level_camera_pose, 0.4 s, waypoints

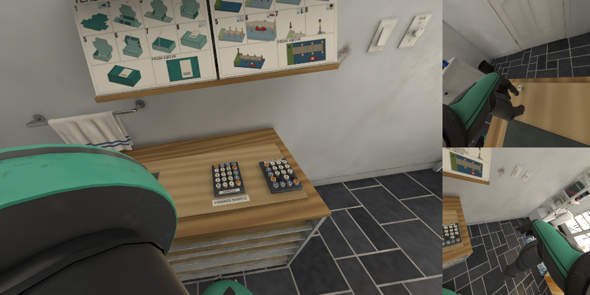R 336 2 169, 0 100 0, 68 0 74, 96, tips 15 -12 123, 21 106 124, 4 106 125, -13 107 122, -28 104 102. L -628 462 280, -2 100 3, 75 -1 66, 13, tips 15 -27 125, 15 -67 126, 7 -43 74, -10 -40 66, -21 -39 59. Base. Head 43 34. Camera 1283, -7 65 76, 99 10 0
R584500292500600500568500574096t500500500i500500500m500500500r500500500l500500500 L343616320498600503575499566013t500500500i500500500m500500500r500500500l500500500 B500500500 E500500

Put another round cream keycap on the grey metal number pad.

R584501292500600500568500574096 L335619313499600501558500581013
